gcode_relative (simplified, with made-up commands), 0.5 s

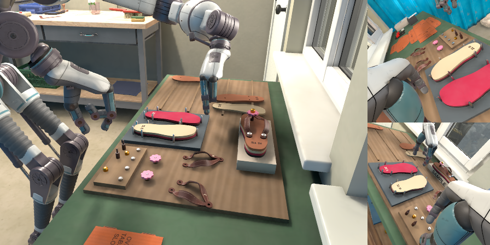R 533 -369 136, 0 0 -100, 85 53 0, 12, tips 22 35 153, 23 81 155, 8 55 93. L 759 -60 84, 0 -1 -100, -5 100 -1, 46, tips 22 -12 154, 21 -104 155, 9 -54 93. Base. Camera 880 -910 464, -21 86 -47, 97 23 0

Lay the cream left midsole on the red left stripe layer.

T1 G91 G1 X0.0 Y0.0 Z0.0 A0.0 B0.0 C0.0 S12.0
T2 G91 G1 X68.8 Y83.0 Z-3.4 A-0.1 B-0.4 C-0.1 S46.6
